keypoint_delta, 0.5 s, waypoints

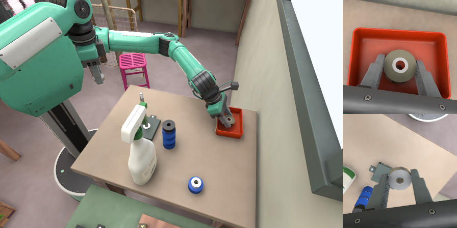R -240 364 479, 0 100 0, -34 0 94, 34. L 237 586 475, 58 78 -21, -34 0 -94, 47. Base. Camera 614, 0 76 66, 100 0 0

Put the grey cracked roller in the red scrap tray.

R500500500489500532512500468 L501501500494501488503501513 B500500500
